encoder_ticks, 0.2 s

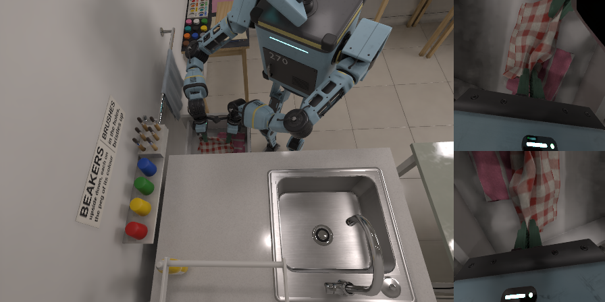R joints 53 45 -59 96 56 -66 -84, 487 -228 813, 24 23 -94, 75 57 33, 4. L joints 81 -7 -105 80 42 -75 45, 429 -121 825, 44 -5 -90, -75 -58 -33, 4. Torso joints 494. Base. Camera 864 366 1975, -29 -35 -89, -60 79 -11
2650,2558,1373,3146,2687,1299,1088,4,2967,1971,849,2958,2531,1199,2555,4,494,0,0,2048

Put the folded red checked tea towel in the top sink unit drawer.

2661,2551,1367,3137,2693,1273,1088,4,2964,1979,861,2960,2545,1210,2546,4,494,0,0,2048
